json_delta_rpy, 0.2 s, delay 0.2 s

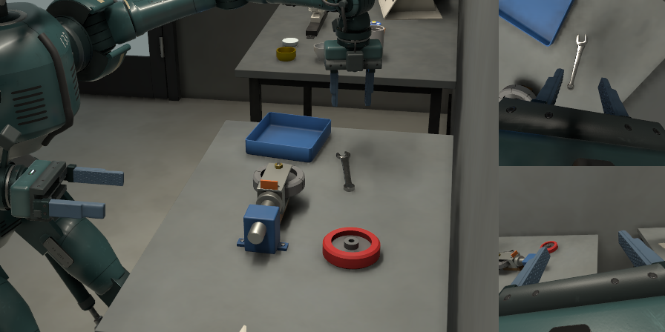R 438 -263 239, 92 38 -8, 39 -91 12, 110. L 564 393 149, -1 0 -100, 89 45 -1, 56. Base. Camera 1096 -1073 804, -41 79 -46, 89 45 -3

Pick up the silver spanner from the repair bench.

{"left": {"position": {"x": -2.3, "y": 3.1, "z": -34.4}, "grip": 0.35}}
